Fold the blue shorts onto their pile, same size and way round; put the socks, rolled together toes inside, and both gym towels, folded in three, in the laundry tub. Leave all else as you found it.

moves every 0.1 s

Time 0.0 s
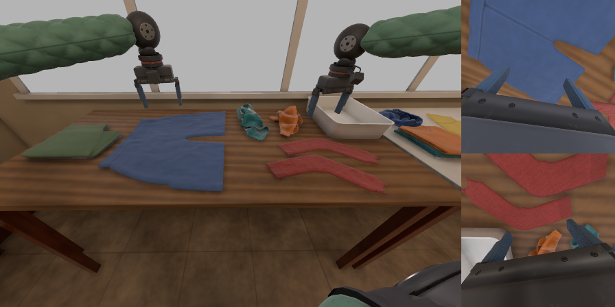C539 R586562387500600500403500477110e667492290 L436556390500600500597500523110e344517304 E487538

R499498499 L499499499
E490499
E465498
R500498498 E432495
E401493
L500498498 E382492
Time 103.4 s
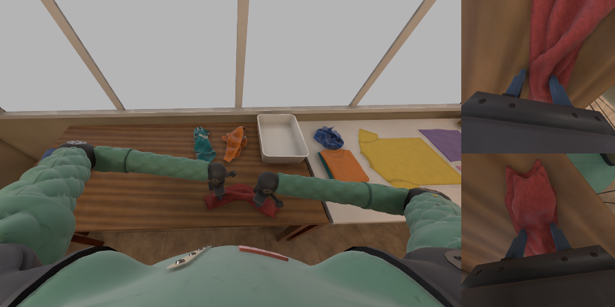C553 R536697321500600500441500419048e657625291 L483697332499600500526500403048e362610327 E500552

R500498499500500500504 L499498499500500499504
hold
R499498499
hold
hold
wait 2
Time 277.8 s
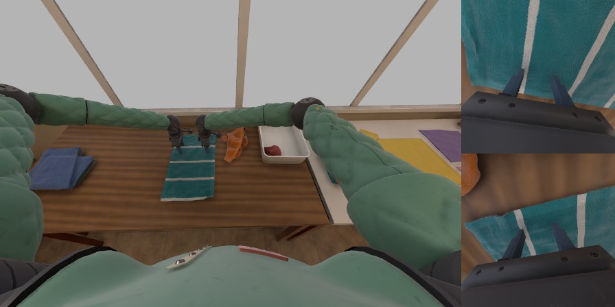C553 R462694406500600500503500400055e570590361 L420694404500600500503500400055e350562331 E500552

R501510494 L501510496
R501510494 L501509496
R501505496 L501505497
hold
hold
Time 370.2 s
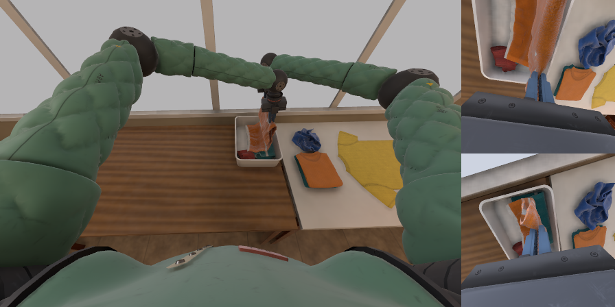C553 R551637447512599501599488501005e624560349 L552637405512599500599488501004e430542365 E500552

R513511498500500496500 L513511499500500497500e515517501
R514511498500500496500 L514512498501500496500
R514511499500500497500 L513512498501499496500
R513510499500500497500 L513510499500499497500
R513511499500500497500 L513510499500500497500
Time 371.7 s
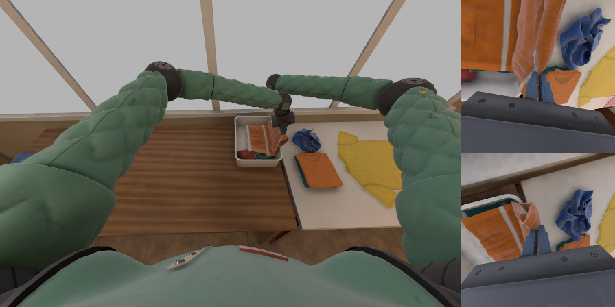C553 R573659447532595501595468501005e626566347 L574659405531595501595469501004e443562365 E500552

R504506499500500495500 L504507499500500496500
R501502498 L501501499
L499499498500500498500
L499498498
R499497499
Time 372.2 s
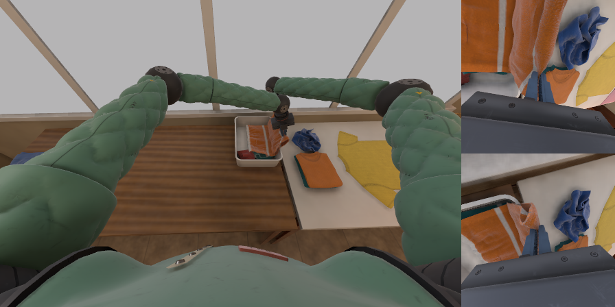C553 R574661447535594501594465501005e625566348 L574661405534594501594466501004e442565365 E500552

hold
hold
R498498499 L498498499
hold
hold
hold
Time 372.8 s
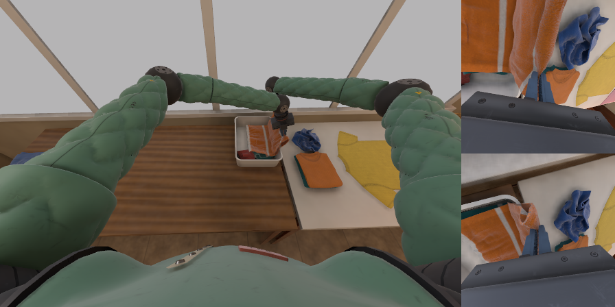C553 R574660447535594501594465501005e625566348 L574661405534594501594466501004e442565365 E500552

hold
R495498499500500499500 L495498498
R491499499500500498500 L491499498500500499500
R486500499500500497500 L486500499500500497500
R484501499500500497500 L484501499500500497500
R482501499500500497500 L482501499501500497500
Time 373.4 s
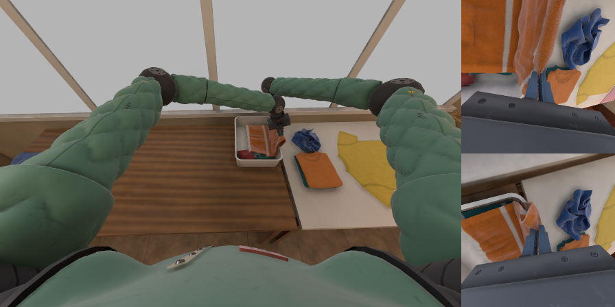C553 R569661447537593501593463501005e621567350 L569661405536593501593464502004e436566365 E500552

R483501499501500497500 L484501498500500497500
R484502498501500497500 L484502499500500497500e487511498
R484503498 L484503499e489510498
R485505499500500498500 L484504499500500498500e490511498
R484506499 L484506499
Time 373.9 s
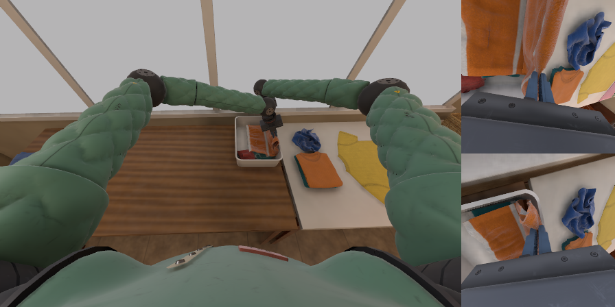C553 R561663447541591501591459500005e615569353 L561664405540592502592460501004e427568364 E500552

R484507498500500498500 L485507498
R485508499 L485508498500500499500
R486508499 L486508498
R486509499 L486509499
R487509499 L486509499
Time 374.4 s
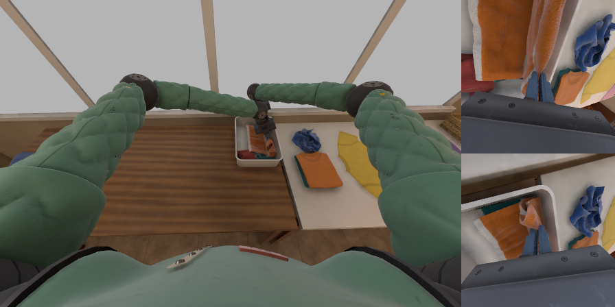C553 R554669447542591501591458500005e608572355 L554669405541591501591459501004e421571363 E500552

R486510498500500501500 L487509499500500501500
R486510499 L486508499
R487510499500500501500 L486508499501500501500e499508499
R486510499500499502500e479512505 L486509499501500502500
R486510499501499503500e480512505 L487509498500500503500
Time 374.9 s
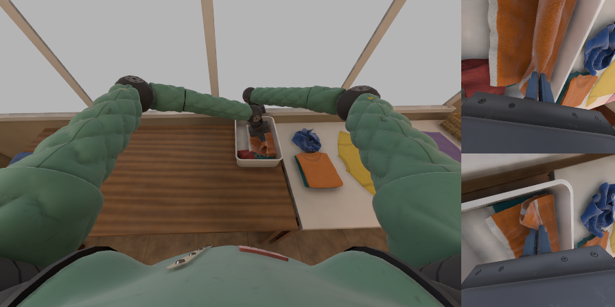C553 R547675447540592501592460501005e603576357 L547674405539592502592461501004e417572362 E500552

R486509499501500503500 L486508498500500504500
R486511498500500504500 L486508498500500504500
R486511498500500505500 L486508499500500505500
R485511499500500506500 L485508499500500506500
R485511499500500507500 L485508499500500507500
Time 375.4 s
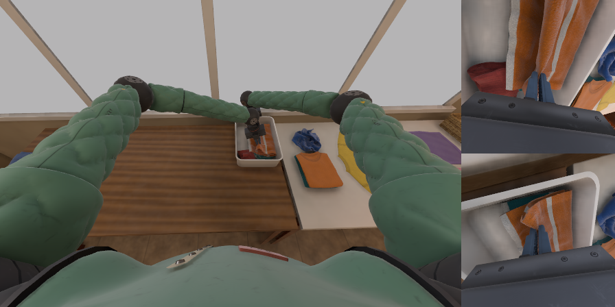C553 R540681447532595501595468501005e600581357 L540680405531595502595469501004e416572362 E500552

R485510499500500507500 L486508499500500507500
R488507499500500506500 L488506498500500506500
R491504499500500505500 L491503499500500505500
hold
R498499499 L498499499
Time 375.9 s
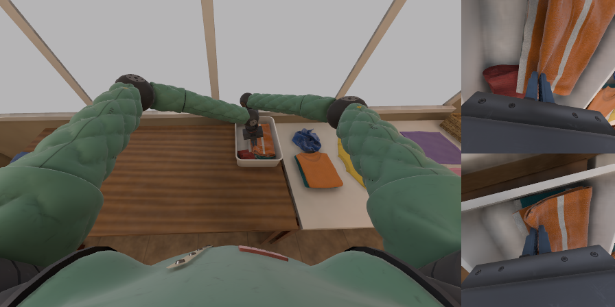C553 R535686447523597501597477501005e599585356 L535683405522597501597478501004e418571362 E500552

hold
hold
hold
R497501499500500502500 L497501498500500502500
R495503499500500503510 L495503498500500503510e511506501
R494502498500500503503 L494503499500500503503e510504501
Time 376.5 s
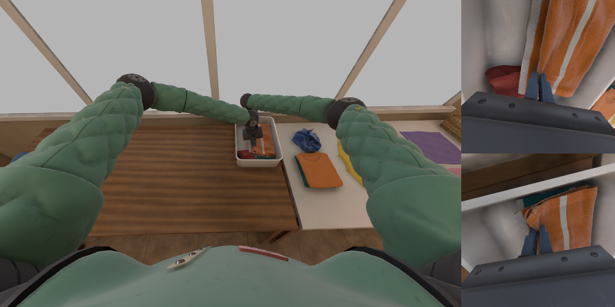C553 R534687447521598500598479501015e599586356 L534684405520598501598480501006e419570363 E500552

R494499499500500504505 L493501499500500504508
R494499499500500504500 L494500498500500504500
R495498499500500503512 L496498499500500503506
R495498498500500503500 L496498499500500503500
R495498498500500503507 L495498499500500503507
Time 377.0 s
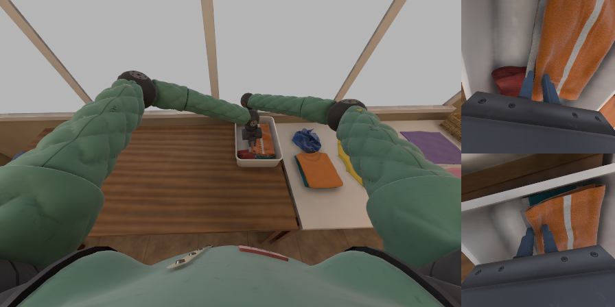C553 R531687447514599500599486501026e600587355 L532685405514599501599486501025e420568363 E500552

R495499499500500503500 L494499498500500503500
R494498499500500503507 L494499499500500504507
R494497499500500504500 L494498499500500504500
R493497499500500504500e489505501 L492497499500500504500
R490498499500500505500e487506502 L488497499500500505500
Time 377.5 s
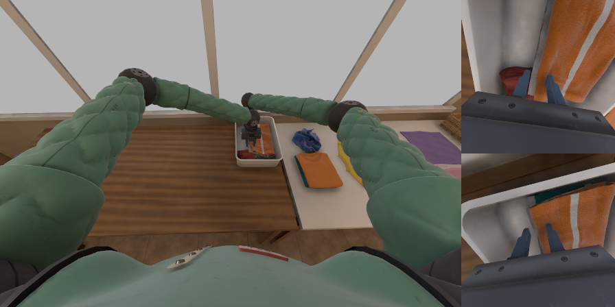C553 R528687447508600500600492501033e601588354 L528685405507600501600493501032e422567364 E500552

R485497499500500505500 L486497499500500505500
R485497498500500505500 L485496498500500505500
R487494499500500504500 L487494499500500504500
R492489499 L492490499500500503500
R496485499501500501500 L497486499
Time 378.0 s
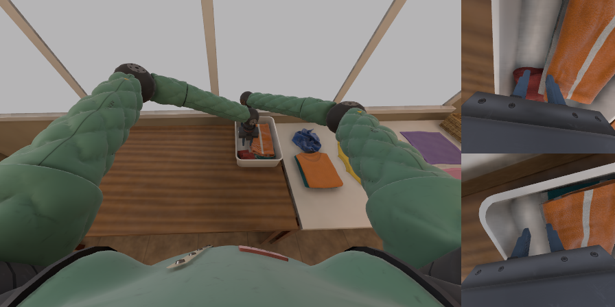C553 R522685447501600500600499501033e600589354 L523682405500600500600500501032e421563364 E500552

R499483499 L499484499e504498501
R500483498500500500500 L499484498e504496501
R501484498 L501485498
R502484499500500500503 L502485499500500500503
R503485499 L503487499
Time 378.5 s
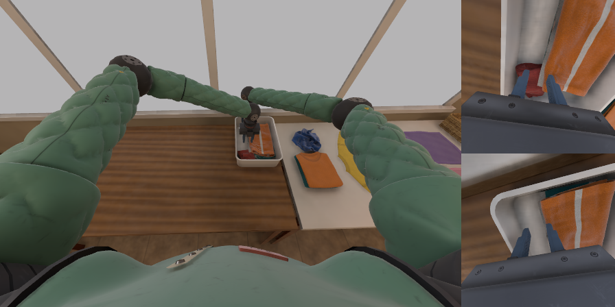C553 R523677447500600500600500501033e603585354 L524675405499600500600501501035e420558364 E500552

R504485499 L505487499
R505485499 L506487499
R506485499 L506486499
R507484499e495495504 L505486499
R506485499 L505487499
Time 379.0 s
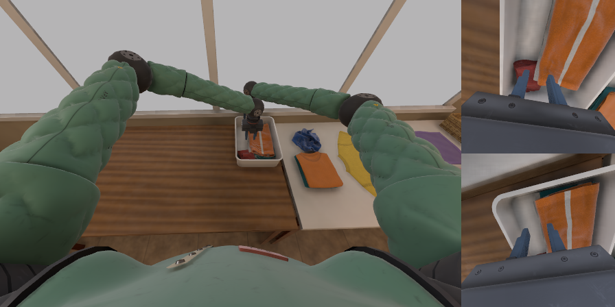C553 R527670447501600500600499501036e607581354 L527668405499600500600501501035e421555364 E500552

R505485499 L505487499
R505485499500500500503 L506487499500500500503
R506485499 L506487499e510500501
R507486499 L507487498
R507486498 L507486498
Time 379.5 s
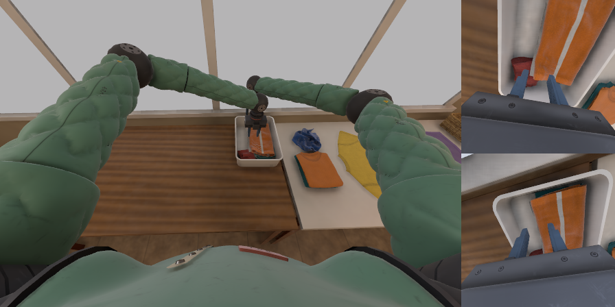C553 R530662447500600500600500501039e611577353 L531662405499600500600501501038e423551365 E500552

R507485498 L507486499
R507486499 L507487499
R507486499 L507488499
R505488499 L505490499
R503492499 L503493499
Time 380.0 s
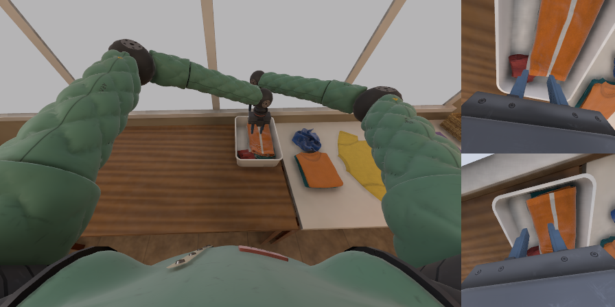C553 R534656447500600500600500501039e615574352 L534656405499600500600501501038e425548365 E500552

hold
R499497499
L499498499
hold
R499497498500500500504 L499497498500500500504
R501491495500502500500e494498503 L496491494500502500500
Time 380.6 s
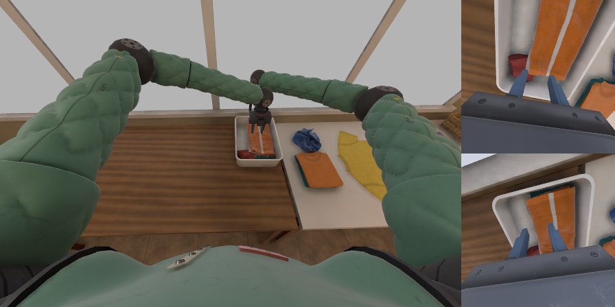C553 R534655447500600500600500501043e615574352 L535656405499600500600501501042e426548365 E500552

R502483491500504500508 L492483489500504499505
R504476484500506500500 L485476482500505499500e485487498
R506474478500507500500 L478474477500505500503e480485497
R508474475500507500500 L474474474500505500500
R508477475500507500505 L473478473500505500500
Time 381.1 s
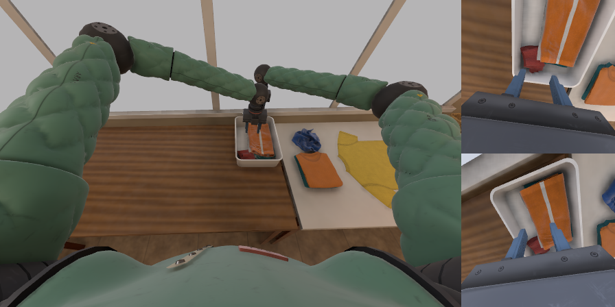C553 R538645437500600500599500490052e625568348 L525645395500600500600500492049e414539363 E500552

R508479475499508500500 L472479474500506500500
R508480475499510500500 L471480475500507500504e474490493
R509482473500511499500 L469482474499507500500e473491492
R508484473500511499503 L470484474499507500500e472492491
R508485473499510500500 L469485473500507500500
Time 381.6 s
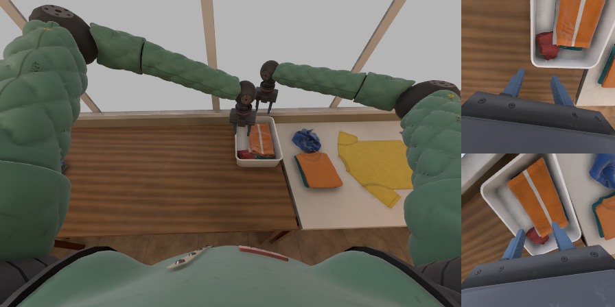C553 R543635424501600500596499471055e636564342 L510636381500600500598500480053e397531358 E500552

R509486472499509500500 L468486474500506501503
R508486472500509500500 L467487474500506501500
R508487472500509500503e513496490 L468488475500506500500e471495487
R508488471500509500500 L466488474499506500500e469494485
R507488470499509500500 L467489474499506500503e471497485
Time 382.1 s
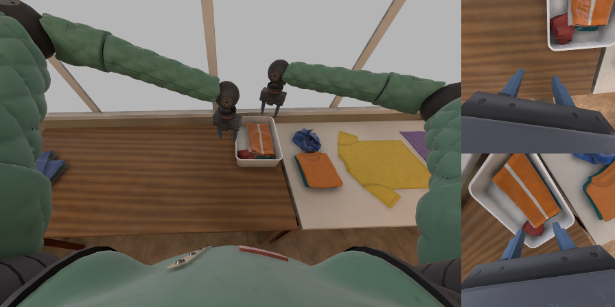C553 R548629410500600500590500455058e647561334 L493629368500600500595500469059e380525350 E500552

R507489469499509500500 L466489475500506500500e468498483
R507490469500509500504 L466490475500507500500e469498482
R506491467500511500500 L465492474499507501500
R506492466499512500500 L466492474500506501504
R506492465499513500500 L465493475500506500500
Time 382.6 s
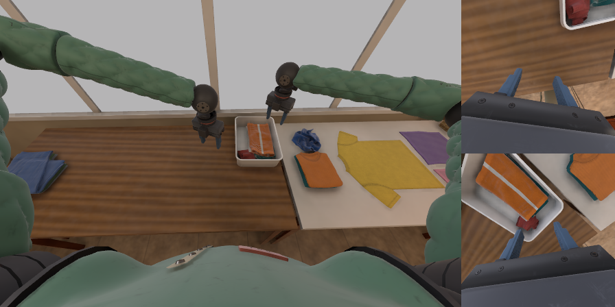C553 R552625393500600500579500439062e657560326 L476625355500600501591500458063e362522339 E500552

R505493465500513500504 L466493476499507500500e468500476
R505493463500513500500 L464493476499507500500e467499473
R504493462499513500500 L465493476500506500504
R505494461499513500500e511499486 L464495475500506500500
R504495461500513500503e511497486 L464495476500507501500
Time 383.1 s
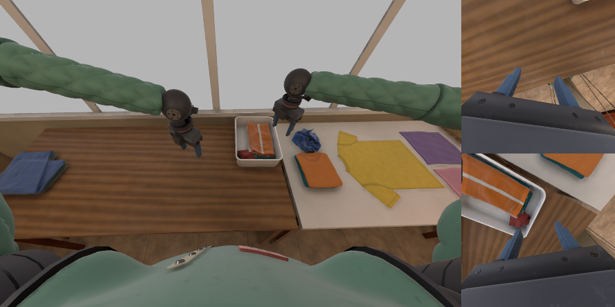C553 R555622374500600500562500421069e666559316 L457622343501600501585500447067e343522323 E500552

R504495460500513500500 L464496477500507501500
R504496461499513500500 L466497478500506500500
R503497468499511500500 L472497482500505500500e477506471
R502499477499508499500 L480499487500504501503
R501500488 L490499494
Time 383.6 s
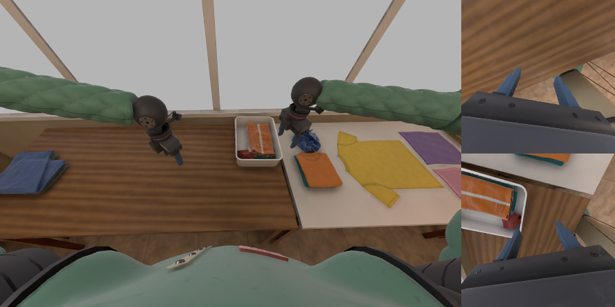C553 R557621359501600499546499411069e672559309 L443621335500600501579501439070e328525307 E500552

R501500496500501500500
hold
hold
hold
hold
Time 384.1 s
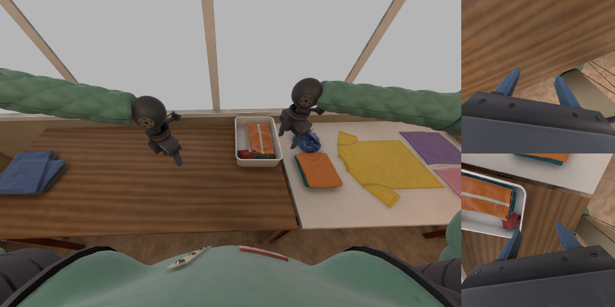C553 R557621358500600500545499411069e672559308 L443621334500600501579501439070e328525305 E500552

hold
hold
hold
hold
hold
R501499499
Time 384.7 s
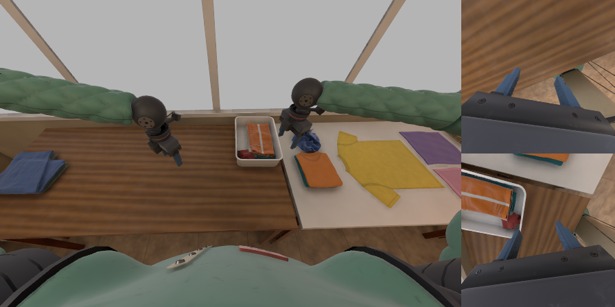C553 R557621358500600500545499411069e672559308 L443621335500600501579501439070e328525305 E500552

L501500499
hold
L500499499
R500499499
hold
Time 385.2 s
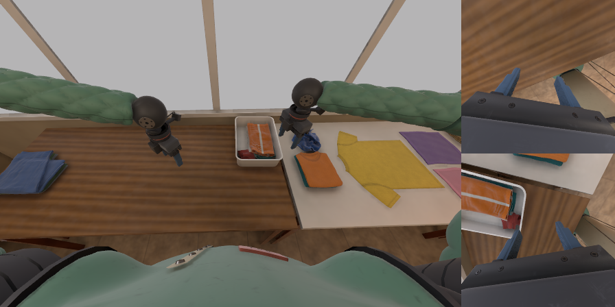C553 R557621358500600500545499411069e672559308 L443622335500600501579501439070e328525306 E500552

hold
hold
hold
hold
hold
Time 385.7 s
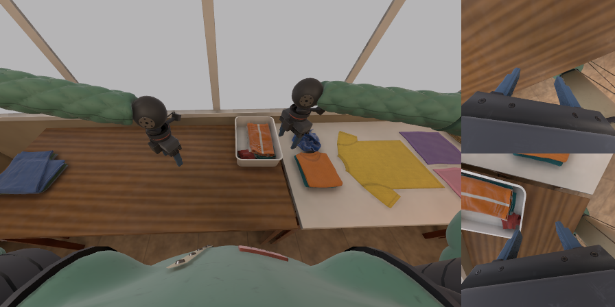C553 R557621358500600500545499411069e673559308 L443622335500600501579501439070e328525306 E500552

done
